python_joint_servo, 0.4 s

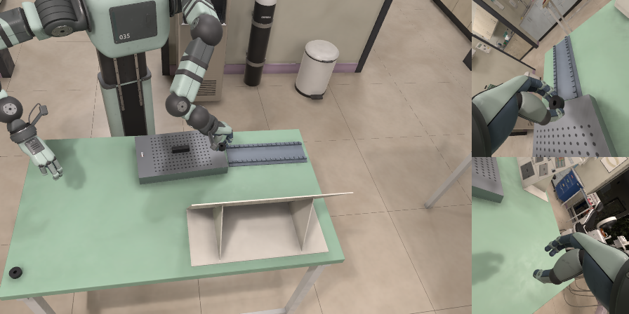R joints 149 99 32 121 56 9 -89, 413 -368 141, 0 1 -100, 94 34 1, 41, tips 13 13 105, 20 66 106, 5 66 105, -8 34 55. L joints 103 -11 38 68 84 -29 77, 491 143 95, 0 0 -100, 20 -98 0, 22, tips 13 -21 104, 21 -56 105, 5 -57 105, -8 -36 47. Torso joints 831. Base. Camera 1203 -308 1048, -52 38 -77, 48 87 11
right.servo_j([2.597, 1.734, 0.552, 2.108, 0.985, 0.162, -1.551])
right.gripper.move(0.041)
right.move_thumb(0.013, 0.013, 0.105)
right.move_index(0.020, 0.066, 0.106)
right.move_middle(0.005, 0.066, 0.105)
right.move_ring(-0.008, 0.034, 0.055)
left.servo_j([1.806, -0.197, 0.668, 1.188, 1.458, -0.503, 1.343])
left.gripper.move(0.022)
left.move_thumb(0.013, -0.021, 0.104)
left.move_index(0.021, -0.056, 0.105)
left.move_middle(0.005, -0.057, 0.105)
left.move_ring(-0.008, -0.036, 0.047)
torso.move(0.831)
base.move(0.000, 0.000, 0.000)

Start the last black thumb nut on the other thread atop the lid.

right.servo_j([2.597, 1.733, 0.552, 2.108, 0.984, 0.162, -1.551])
right.move_index(0.020, 0.065, 0.106)
left.servo_j([1.830, -0.158, 0.653, 1.281, 1.421, -0.652, 1.604])
left.gripper.move(0.008)
left.move_thumb(0.015, -0.038, 0.100)
left.move_index(0.019, -0.048, 0.103)
left.move_middle(0.005, -0.047, 0.102)
left.move_ring(-0.008, -0.035, 0.047)
